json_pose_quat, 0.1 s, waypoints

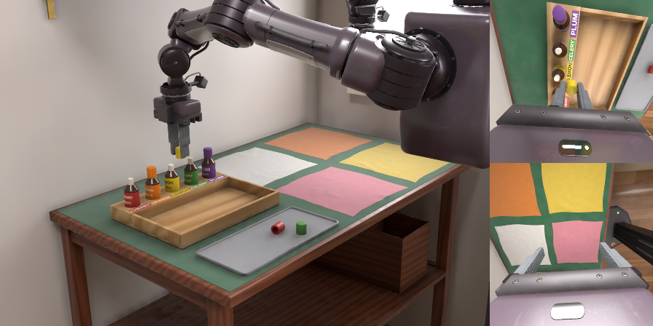R 420 -211 262, 0 0 -100, -100 -1 0, 110. L 622 224 142, -1 0 -100, -100 -1 1, 21. Base. Camera -446 1172 598, 64 -70 -33, -74 -67 -3
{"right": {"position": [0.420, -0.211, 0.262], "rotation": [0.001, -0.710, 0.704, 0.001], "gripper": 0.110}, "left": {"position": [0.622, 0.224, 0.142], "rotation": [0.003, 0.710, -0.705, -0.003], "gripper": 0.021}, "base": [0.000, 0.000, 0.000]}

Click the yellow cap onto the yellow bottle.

{"left": {"position": [0.647, 0.223, 0.137], "rotation": [0.004, 0.710, -0.704, 0.001], "gripper": 0.012}}
